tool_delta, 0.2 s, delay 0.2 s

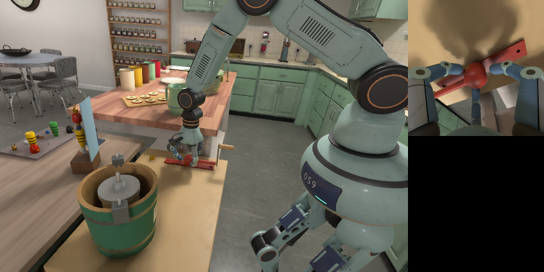R -26 467 702, 0 100 0, -35 0 94, 54, tips 0 -35 136, 30 18 136, -30 17 136. Base. Camera 1189, 3 45 89, 100 -7 0

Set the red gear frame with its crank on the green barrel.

R500500507500500500499t500500500i500500500m500500500
